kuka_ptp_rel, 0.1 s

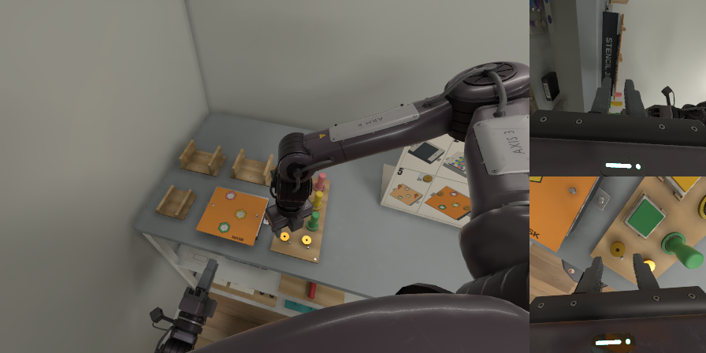R joints 91 42 -119 113 -63 -10 -30, 389 -172 932, 0 0 -100, 14 -99 0, 42. L joints -23 29 -43 94 20 31 104, 367 45 893, 83 -56 1, -1 0 100, 18. Torso joints 849. Base. Head -18 52. Camera 125 -24 1553, 58 -19 -79, -31 -95 0

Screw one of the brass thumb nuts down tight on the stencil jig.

R: PTP_REL {A1 -0.86, A2 -0.35, A3 -0.28, A4 -0.80, A5 0.72, A6 -0.52, A7 -0.48}
